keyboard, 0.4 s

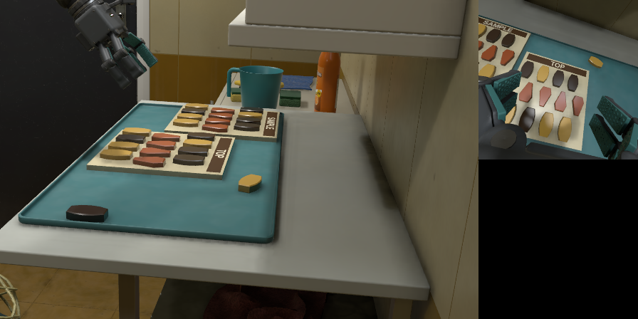R -177 225 1147, 65 76 -5, -8 0 -100, 110. Camera 390, 1 32 95, 100 -5 0

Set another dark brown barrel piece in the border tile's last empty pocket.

> a43 f6 w29 j2
